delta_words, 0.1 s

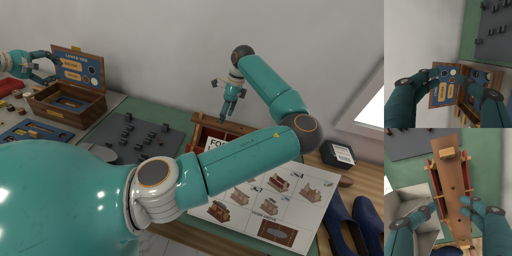R 182 453 605, -1 100 2, 44 -1 90, 44, tips 0 -30 145, 12 30 147, -12 30 146. L -465 373 687, 42 47 78, -8 87 -48, 32, tips 0 25 145, 12 -24 146, -12 -24 146. Base. Camera 711, 7 66 75, 99 -11 0

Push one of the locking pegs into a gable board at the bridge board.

R left 47 up 6 near 4 cw 9 tipright 1 close 10t500505499i500495499m500496499 L right 0 open 1t500500500i500500500m500500500 B500500500
